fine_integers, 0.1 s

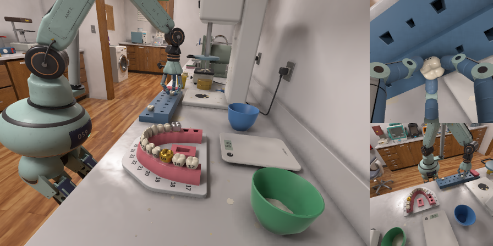R 406 223 67, 0 0 -100, 86 50 0, 26, tips 0 -20 146, 19 11 146, -18 11 146. Base. Camera 557 -659 326, -8 90 -43, 99 12 7
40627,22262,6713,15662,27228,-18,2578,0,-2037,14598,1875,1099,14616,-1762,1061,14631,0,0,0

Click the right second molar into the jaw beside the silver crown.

40626,22237,6724,15659,27226,-25,994,0,362,13271,-1150,-659,12561,1266,-720,12488,1,-1,0
